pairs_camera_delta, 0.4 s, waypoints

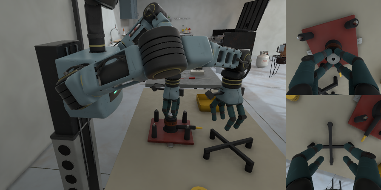R 293 94 651, 2 93 38, -29 -36 89, 51, tips 19 -33 131, 19 33 131, -19 33 131, -19 -33 131. L 124 83 805, 2 93 38, 39 -35 85, 4, tips 19 9 130, 19 -11 130, -19 -9 130, -19 9 130. Base. Camera 474, -2 -93 -38

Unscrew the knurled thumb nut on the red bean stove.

R: position x=+0 y=+0 z=+0 grip=+1 index index_x=+0 index_y=+1 index_z=+0 middle middle_x=+0 middle_y=+1 middle_z=+0 ring ring_x=+0 ring_y=+0 ring_z=+0 | L: position x=+0 y=-2 z=-1 rotation rx=+0.3 ry=+9.8 rz=+4.1 grip=+10 thumb thumb_x=+0 thumb_y=+6 thumb_z=+0 index index_x=+0 index_y=-6 index_z=+0 middle middle_x=+0 middle_y=-6 middle_z=+1 ring ring_x=+0 ring_y=+6 ring_z=+0 | base forward=+0 left=+0 turn_left=+0.0
